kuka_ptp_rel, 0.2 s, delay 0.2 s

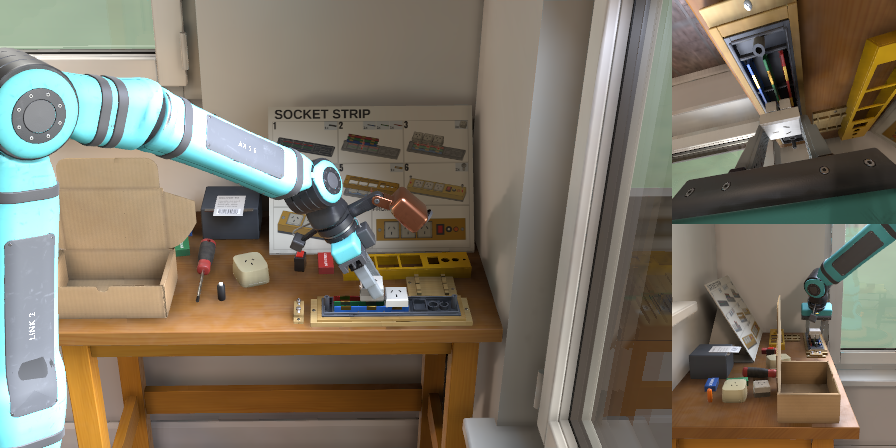R joints 7 3 121 -33 37 65, 692 -156 67, 33 -37 -87, 76 65 0, 44. Base. Camera -410 -989 918, 68 57 -47, 64 -77 0

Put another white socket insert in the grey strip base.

PTP_REL {A1 -0.06, A2 0.22, A3 0.18, A4 -0.31, A5 -0.30, A6 0.43}
GRIP(33.7)
